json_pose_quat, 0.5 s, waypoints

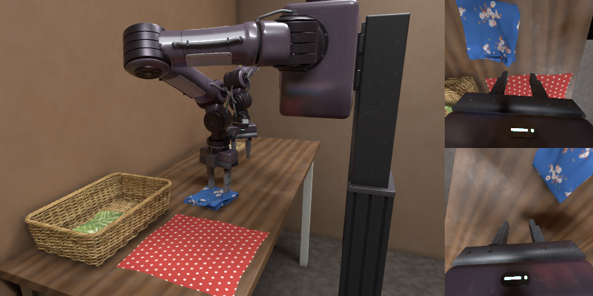R 332 -160 110, -1 0 -100, 81 58 0, 43. L 307 105 96, 2 0 -100, -98 20 -2, 47. Base. Camera -73 930 489, 39 -88 -29, -92 -40 -3
{"right": {"position": [0.332, -0.160, 0.110], "rotation": [0.003, -0.458, -0.889, 0.001], "gripper": 0.043}, "left": {"position": [0.307, 0.105, 0.096], "rotation": [0.007, -0.634, 0.773, -0.009], "gripper": 0.047}, "base": [0.000, 0.000, 0.000]}

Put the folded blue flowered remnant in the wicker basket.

{"right": {"position": [0.316, -0.236, 0.112], "rotation": [0.002, -0.696, -0.718, 0.002], "gripper": 0.036}, "left": {"position": [0.311, 0.027, 0.064], "rotation": [0.014, -0.593, 0.805, -0.019]}}
